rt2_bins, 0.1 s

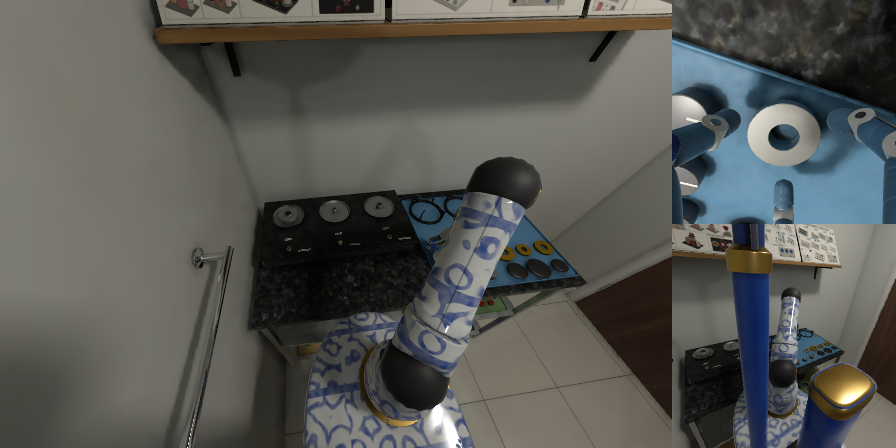R 418 -322 41, 0 -1 -100, 98 -20 0, 77, tips 0 -47 146, 41 23 147, -40 23 147. Base. Camera 17 141 761, 64 -9 -76, -13 -99 0

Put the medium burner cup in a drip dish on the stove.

0 128 128 124 128 128 128 117 128 128 128 128 128 128 128 128 128 128 128 128
